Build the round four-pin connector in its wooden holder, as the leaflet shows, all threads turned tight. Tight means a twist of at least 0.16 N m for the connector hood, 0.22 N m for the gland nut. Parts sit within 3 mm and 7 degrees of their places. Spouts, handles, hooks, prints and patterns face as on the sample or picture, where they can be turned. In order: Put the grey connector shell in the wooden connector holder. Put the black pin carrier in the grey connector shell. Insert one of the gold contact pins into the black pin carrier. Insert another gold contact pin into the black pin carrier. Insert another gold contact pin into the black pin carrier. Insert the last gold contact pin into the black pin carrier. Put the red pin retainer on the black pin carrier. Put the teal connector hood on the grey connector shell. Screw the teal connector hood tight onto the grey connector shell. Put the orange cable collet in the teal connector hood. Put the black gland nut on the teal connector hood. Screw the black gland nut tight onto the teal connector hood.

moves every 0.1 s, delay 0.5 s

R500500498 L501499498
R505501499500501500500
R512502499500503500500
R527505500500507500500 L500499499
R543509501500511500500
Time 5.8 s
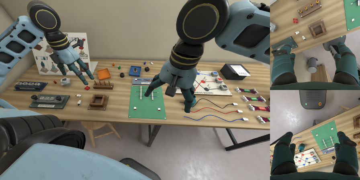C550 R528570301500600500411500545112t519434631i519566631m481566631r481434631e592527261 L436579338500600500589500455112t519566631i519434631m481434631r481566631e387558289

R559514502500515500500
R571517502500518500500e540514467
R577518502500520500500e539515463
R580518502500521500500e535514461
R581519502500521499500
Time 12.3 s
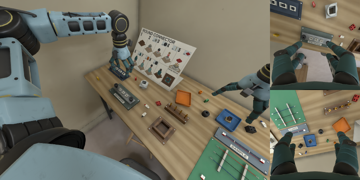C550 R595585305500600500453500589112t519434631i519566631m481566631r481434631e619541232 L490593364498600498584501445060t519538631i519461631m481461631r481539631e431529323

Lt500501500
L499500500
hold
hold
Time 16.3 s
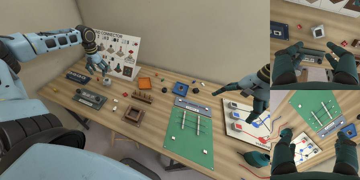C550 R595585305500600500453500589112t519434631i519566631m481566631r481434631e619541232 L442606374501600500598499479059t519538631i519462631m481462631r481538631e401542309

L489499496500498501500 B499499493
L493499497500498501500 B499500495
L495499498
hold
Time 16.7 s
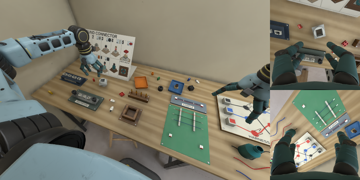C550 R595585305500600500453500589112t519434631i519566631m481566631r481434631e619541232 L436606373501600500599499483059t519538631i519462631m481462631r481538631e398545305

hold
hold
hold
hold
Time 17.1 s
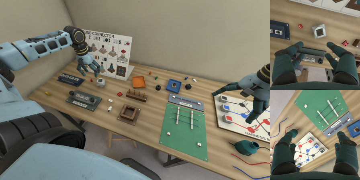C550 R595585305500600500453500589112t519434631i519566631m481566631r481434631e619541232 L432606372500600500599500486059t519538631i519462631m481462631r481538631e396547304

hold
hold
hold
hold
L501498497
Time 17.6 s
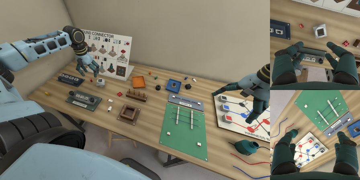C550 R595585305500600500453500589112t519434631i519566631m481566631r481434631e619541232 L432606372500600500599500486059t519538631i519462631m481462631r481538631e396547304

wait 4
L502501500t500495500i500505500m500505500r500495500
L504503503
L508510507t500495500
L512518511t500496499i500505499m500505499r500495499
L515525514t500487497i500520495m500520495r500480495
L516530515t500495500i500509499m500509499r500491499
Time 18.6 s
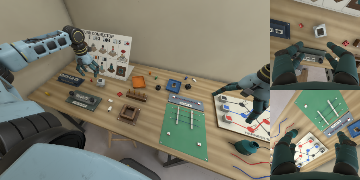C550 R595585305500600500453500589112t519434631i519566631m481566631r481434631e619541232 L432605372500600500599500486058t519537631i519463631m481463631r481537631e396547304

L513532512t500502501i500498501m500498501r500502501e523489520
L509533508i500491502m500491502r500509502e521491517
L505532504e518493514
L502530501e515497512
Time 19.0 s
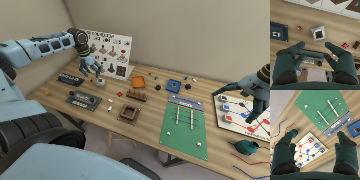C550 R595585305500600500453500589112t519434631i519566631m481566631r481434631e619541233 L435610375500600500599500486043t519530630i519470631m481470631r481530631e400544308

L501525499e513497510
L500519499e511499509
hold
L500504499
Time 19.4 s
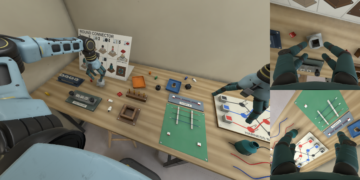C550 R595585304500600500453500589112t519434631i519566631m481566631r481434631e619541232 L439621379500600500599500486045t519531631i519470631m481470631r481530631e407541313

hold
L500500498500500500500
hold
hold
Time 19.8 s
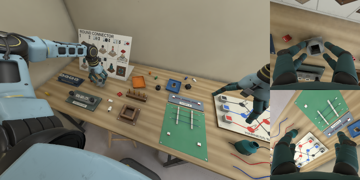C550 R595585304500600500453500589112t519434631i519566631m481566631r481434631e619541232 L439629379500600500599500486046t519531631i519469631m481469631r481531631e410540316

L500499499t500495500i500505500m500505500r500495500
L500498500
Lt500495500i500505500m500505500r500495500
Lt500494500i500505500m500505500r500495500
Lt500494500i500505500m500505500r500495500
Lt500494500i500505500m500505500r500495500
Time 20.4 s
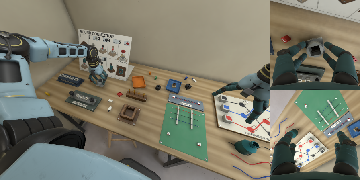C550 R595585304500600500453500589112t519434631i519566631m481566631r481434631e619541232 L439629379500600500599500486046t519531631i519469631m481469631r481531631e410540316

Lt500499500i500501500m500502500r500495500
Lt500496499i500505499m500505499r500496499
Lt500490497i500515496m500515496r500487496
Lt500484494i500523491m500523491r500479492
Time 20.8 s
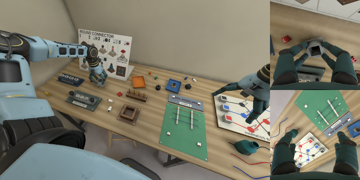C550 R595585304500600500453500589112t519434631i519566631m481566631r481434631e619541232 L439629379500600500599500486034t519525631i519475631m481475631r481525631e410540316

Lt500488496i500518494m500518494r500483494
hold
hold
L500487498
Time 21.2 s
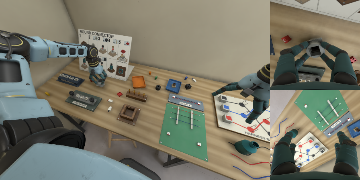C550 R595585304500600500453500589112t519434631i519566631m481566631r481434631e619541232 L439629379500600500599500486030t519522631i519476631m481477631r481522631e410540316

L501474498500501500500
L505458494500505500500
L510450487500511500500i500518494m500518494r500483494
L521457475500523500500t499487495i500521492m500520492r500480492
L531472463500535500500t499485495i500523491m500523491r500478491
L541486452500546500500t500484494i500524490m500524490r500477490
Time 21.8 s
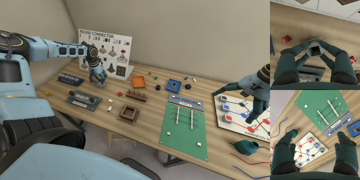C550 R595585304500600500453500589112t519434631i519566631m481566631r481434631e619541232 L439627379500600500599500486027t519521631i519478631m481478631r481522631e409539315

L548494445500554500500r500477491
L552497440499558500500
L553499438499560500500
L553499438499560500500
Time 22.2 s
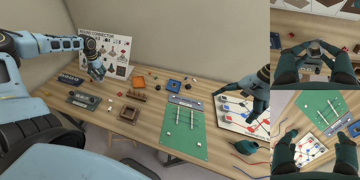C550 R595585304500600500453500589112t519434631i519566631m481566631r481434631e619541232 L443614375500600500596500471027t519521631i519478631m481478631r481521631e405536310

L553500438499560500500
L553500438499560500500
L552500438499560500500
L550500441498556499500e535484518
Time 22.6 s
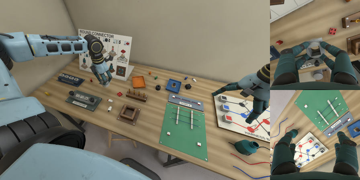C550 R595585305500600500453500589112t519434631i519566631m481566631r481434631e619541232 L458611358500600501564501423027t519521630i519478631m481478631r481521631e403535309

L545502446498551499500
L535508457498540499500
L524515469499529499500
L514518482
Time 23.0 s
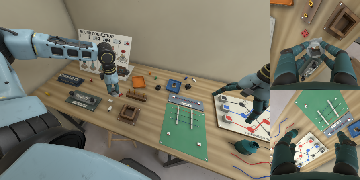C550 R595585305500600500453500589112t519434631i519566631m481566631r481434631e619541233 L475611339499600501502501400027t519521630i519478631m481478631r481521631e410529312

L506518490499508499500
L502513496
Lt499488496i501521492m501520492r501481493
Lt499490497i501517494m501517494r501485495
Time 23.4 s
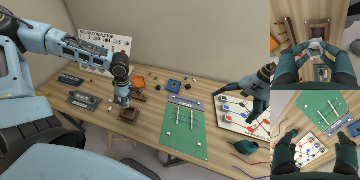C550 R595585305500600500453500589112t519434631i519566631m481566631r481434631e619541233 L489612324499600501451500413027t519521630i519478631m481478631r481521631e421525318

Li501517494m501517494r501485495
Li501517494m501517494r501484495
Li501517494m501517494r501484495
hold
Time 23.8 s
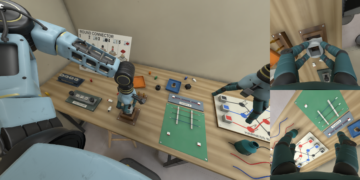C550 R595585305500600500453500589112t519434631i519566631m481566631r481434631e619541232 L491618320500600500442500418027t519521630i519478631m481478631r481521631e425526320

hold
hold
L499500500
hold
hold
L499499499
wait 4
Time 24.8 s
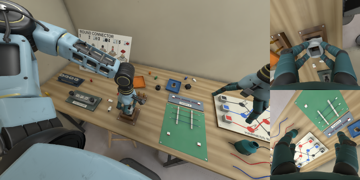C550 R595585305500600500453500589112t519434631i519566631m481566631r481434631e619541232 L491618321500600500442500418027t519521631i519478631m481478631r481522631e425526320

hold
L500500500
L501501500500501500500
L501503500
L500504500
L500506499
L500507499t499490497i501517494m501517494r501484494
L500507499
L499507499
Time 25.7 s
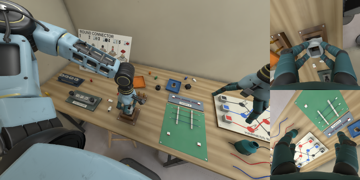C550 R595585305500600500453500589112t519434631i519566631m481566631r481434631e619541232 L492619321500600500442500419027t519521631i519478631m481478631r481522631e425526320

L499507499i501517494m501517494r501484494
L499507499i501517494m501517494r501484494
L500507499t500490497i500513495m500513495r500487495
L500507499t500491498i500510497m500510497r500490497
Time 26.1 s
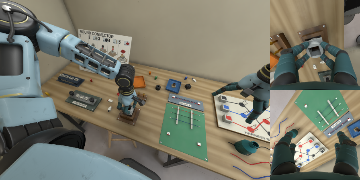C550 R595585305500600500453500589112t519434631i519566631m481566631r481434631e619541232 L492621321500600500441500419027t519521631i519478631m481478631r481521631e426527321

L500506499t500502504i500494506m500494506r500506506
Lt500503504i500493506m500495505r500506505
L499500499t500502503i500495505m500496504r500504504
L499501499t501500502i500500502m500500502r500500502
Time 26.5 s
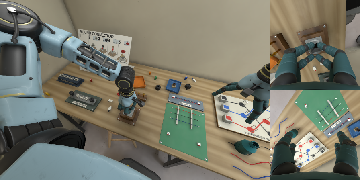C550 R595585305500600500453500589112t519434631i519566631m481566631r481434631e619541232 L492623321500600500442500419001t518511628i519493625m481493626r481507625e427527321

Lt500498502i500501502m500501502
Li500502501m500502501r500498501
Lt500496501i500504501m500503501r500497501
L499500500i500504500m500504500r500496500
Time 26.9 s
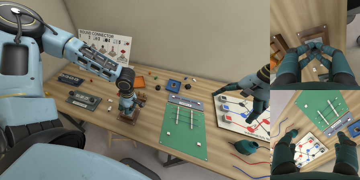C550 R595585305500600500453500589112t519434631i519566631m481566631r481434631e619541233 L492624321500600500442500419001t518509630i519491630m481491629r481510629e427528322

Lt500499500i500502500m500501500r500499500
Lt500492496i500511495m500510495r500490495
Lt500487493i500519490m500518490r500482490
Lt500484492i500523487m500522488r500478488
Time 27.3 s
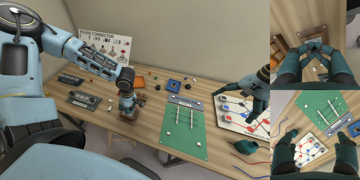C550 R595585305500600500453500589112t519434631i519566631m481566631r481434631e619541233 L492624321500600500441500419000t518506631i519493631m481493631r481508631e427528322

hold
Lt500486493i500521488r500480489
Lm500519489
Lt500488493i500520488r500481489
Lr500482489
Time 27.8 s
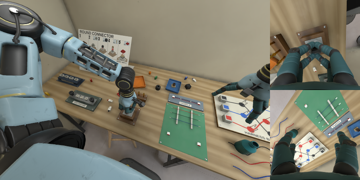C550 R595585305500600500453500589112t519434631i519566631m481566631r481434631e619541233 L492624321500600500442500419000t518505631i519494631m481495630r481506630e427528321

Li500519488m500518489
Lt500492494i500515490m500513490r500486491
L500499499t500506499i500499497m500498497r500501497
Lt500522501i500481501m500479501r500519501
Lt500527502i500474502m500473502r500526502
Lt500521501i500477502m500477502r500522502
Lt500509500i500487501m500487501
Li500496500m500496500r500504500
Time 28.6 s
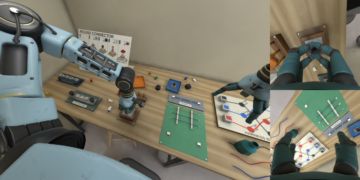C550 R595585305500600500453500589112t519434631i519566631m481566631r481434631e619541232 L492624321500600500441500419000t518506629i519494629m481495629r481506629e427528321

Lt500499500
Lm500501500r500499500
Lt500498500i500501500
hold
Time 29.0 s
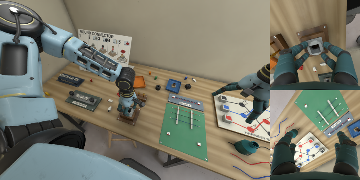C550 R595585305500600500453500589112t519434631i519566631m481566631r481434631e619541232 L492624321500600500441500419043t518531631i519471631m481471631r481529631e427527321

Lm500501500r500499500
Li500501500m500501500
Lr500499500
Lt500499500i500501500m500501500r500499500
Li500501500m500501500r500499500
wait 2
L499489499
L498478500
L493467502500497500500
L485461507500493500500
L472460514500486500500
L462464520500480500500
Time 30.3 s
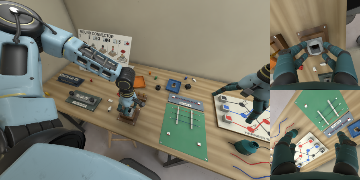C550 R595585305500600500453500589112t519434631i519566631m481566631r481434631e619541232 L492624321500600500442500419040t518528631i519472631m481472631r481528631e427527321

L462472519500480501500
L469480515500484501500
L481488509
L491494504500495501500
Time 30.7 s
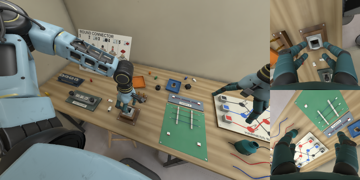C550 R595585305500600500453500589112t519434631i519566631m481566631r481434631e619541232 L489613322500600500445500416040t518528631i519472631m481472631r481528631e418525316

hold
hold
hold
B500500501
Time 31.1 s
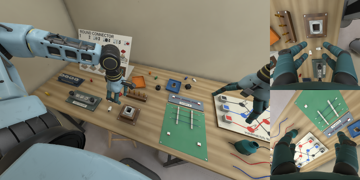C550 R595585305500600500453500589112t519434631i519566631m481566631r481434631e619541233 L478604328501600500463500407040t518528631i519472631m481472631r481528631e406530309

B502501509
B505503524
B508506541
B510508554
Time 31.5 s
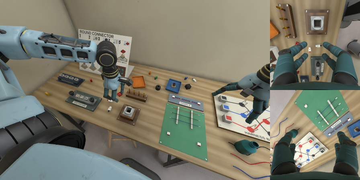C550 R595585305500600500453500589112t519434631i519566631m481566631r481434631e619541233 L477603329500600500465500406040t518528631i519472631m481472631r481528631e405530309

B512509564
B513510569
B513510569
B511509563
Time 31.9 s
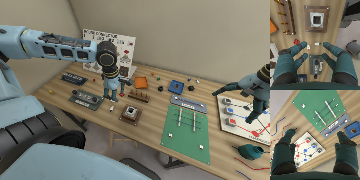C550 R595585305499600500453499589112t519434631i519566631m481566631r481434631e618541233 L477603329499600500465500406040t518528631i519472631m481472631r481528631e405530309

B509507554
B507505541
B505503524
hold
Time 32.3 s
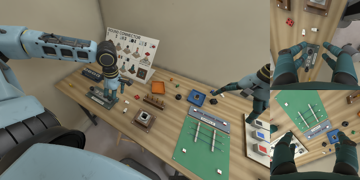C550 R595585305500600500453500589112t519434631i519566631m481566631r481434631e619541232 L477604329500600500465500406040t518528631i519472631m481472631r481528631e405530308

hold
hold
hold
hold
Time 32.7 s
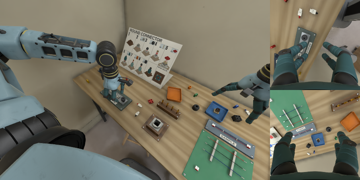C550 R595585304500600500453500589112t519434631i519566631m481566631r481434631e620541232 L477604329500600500465500406040t518528631i519472631m481472631r481528631e406530308

R510502501500509500500t500503500i500497500m500497500r500503500
R523506502500520500500t500512500i500488500m500488500r500512500
R543515504500536500500
R559525506500550500500t500511500i500489500m500489500r500511500
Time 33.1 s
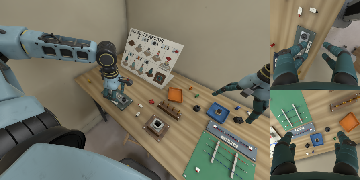C550 R595585305500600500453500589112t519434631i519566631m481566631r481434631e619541233 L477603329500600500465500406040t518528631i519472631m481472631r481528631e405530309

R571538508500560500500t500511499i500490499m500490499r500510499
R576549508500564499500t500511500i500489500m500489500r500511500e501517503
R577557508500566499500t500511500i500489500m500489500r500511500e498518510
R576559507500564498500t500512500i500488500m500488500r500512500e495520519
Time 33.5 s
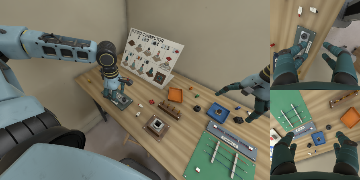C550 R601587306500600500470500595097t519444632i519557632m481557632r481443632e620542232 L477603329500600500465500406040t518528631i519472631m481472631r481528631e405530309

R564557506500554498500t500512500i500489500m500489500r500511500e492522521
R549552504500542498500t500510500i500489500m500489500r500511500e490522520
R529541501501525498500t500505500i500495500m500495500r500505500e494518516
R514529500501513498500t500503500i500495500m500495500r500505500
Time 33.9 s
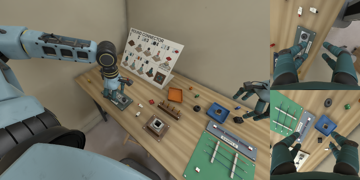C550 R624601309499600499537501593074t519456631i519546631m481546631r481454631e620548233 L477604329500600500465500406040t518528631i519472631m481472631r481528631e405530309

R505516499t500504499i500495499m500495499r500505499
Rt500512497i500482496m500482496r500518496
R500502499t500504499i500493499m500493499r500507499
Rt500497501i500501501m500501501r500499501
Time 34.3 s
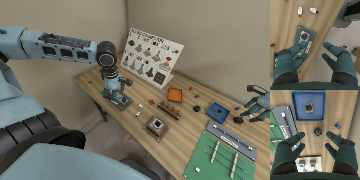C550 R642618311499600499578501562050t519468631i519534631m481534631r481466631e617554239 L477604329500600500465500406040t518528631i519472631m481472631r481528631e405530308

Ri500507502m500507502r500493502
Ri500506501m500506501r500494501
hold
hold
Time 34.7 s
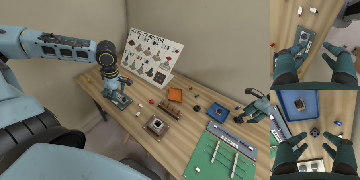C550 R643622311500600500581500559031t519476629i519523629m481523629r481477629e617556240 L477603329500600500465500406040t518528631i519472631m481472631r481528631e405530308

hold
hold
R498504499500502500500t500505500i500495500m500495500r500505500
R498510499500503500500
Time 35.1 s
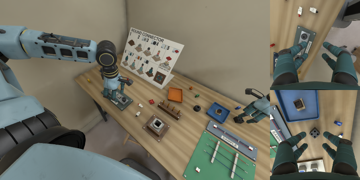C550 R643622311500600500581500559045t519469631i519530631m481530631r481470631e617556239 L477603329500600500465500406040t518528631i519472631m481472631r481528631e405530308

R498519499500503500500t500505500i500495500m500495500r500505500
R499525499t500506500i500495500m500495500r500505500
R499525499i500495500m500495500r500505500
R499520499t500505499i500493499m500493499r500507499
R499512499t500514495i500478492m500478492r500522492
Rt500506498i500492498m500492498r500508498
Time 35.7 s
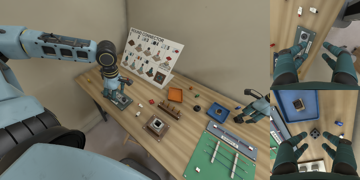C550 R643625311500600500582500557036t519474631i519526631m481526631r481474631e617557240 L477603329500600500465500406040t518528631i519472631m481472631r481528631e405530308

Rt500498501i500503501m500503501r500497501
Ri500511504r500489504
Rm500509503
Ri500504501m500504501r500496501
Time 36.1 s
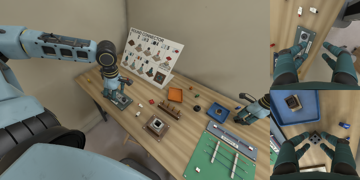C550 R643632311500600500583500556021t519481630i519518630m481518630r481482630e616560241 L477603329500600500465500406040t518528631i519472631m481472631r481528631e405530308

Rt500505500i500496500m500496500r500505500
Rt500505500r500505500
Rt500505500i500495500r500505500
Rt500505500i500495500m500496500r500505500
